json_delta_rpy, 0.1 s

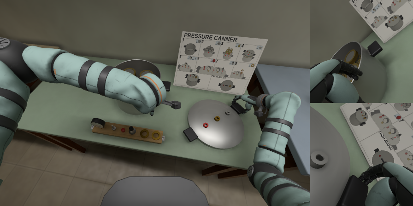R 515 -448 30, 0 0 -100, 96 29 0, 54, tips 7 6 104, 20 71 105, 5 74 105. L 435 10 187, 0 1 -100, -100 -5 0, 78, tips 12 6 105, 18 -85 106, 3 -85 106. Base. Head 0 45. Camera 162 -2 576, 57 0 -82, 0 -100 0

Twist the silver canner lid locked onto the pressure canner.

{"right": {"position": {"x": -11.7, "y": -7.5, "z": 0.0}, "rotation": {"roll": 0.0, "pitch": 0.0, "yaw": -3.9}, "grip": 0.48, "thumb": {"thumb_x": 1.0, "thumb_y": 0.3, "thumb_z": -0.4}, "index": {"index_x": -1.2, "index_y": 1.2, "index_z": -0.1}, "middle": {"middle_x": -1.0, "middle_y": 0.2, "middle_z": -0.1}}, "left": {"position": {"x": -2.5, "y": -22.5, "z": -8.4}, "rotation": {"roll": 0.0, "pitch": 0.0, "yaw": 0.9}}}
